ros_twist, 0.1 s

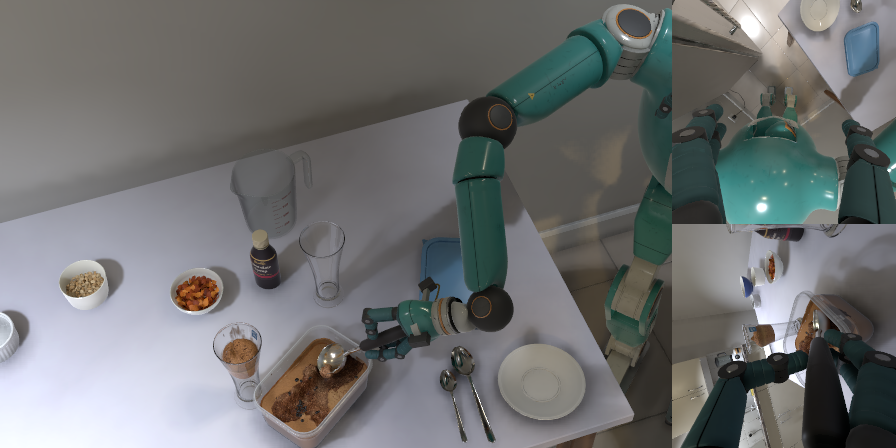R 691 -438 923, 29 -84 -45, -14 43 -89, 20, tips 0 15 121, 12 51 147, -12 52 146. L 307 -33 1230, -1 0 -100, 0 -100 0, 126, tips 0 75 145, 12 -74 147, -12 -74 147. Camera 1497 54 2443, -51 -33 -79, -47 88 -6

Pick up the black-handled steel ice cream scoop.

right_twist: {linear: {x: 0.000, y: 0.000, z: 0.000}, angular: {x: 0.00, y: 0.00, z: 0.00}}
right_gripper: {position: 0.004}
right_thumb: {thumb_x: 0.000, thumb_y: 0.029, thumb_z: -0.009}
right_index: {index_x: 0.000, index_y: 0.000, index_z: 0.000}
right_middle: {middle_x: 0.000, middle_y: 0.000, middle_z: 0.000}
left_twist: {linear: {x: 0.000, y: 0.000, z: 0.000}, angular: {x: 0.00, y: 0.00, z: 0.00}}
left_gripper: {position: 0.126}
left_thumb: {thumb_x: 0.000, thumb_y: 0.000, thumb_z: 0.000}
left_index: {index_x: 0.000, index_y: 0.000, index_z: 0.000}
left_middle: {middle_x: 0.000, middle_y: 0.000, middle_z: 0.000}
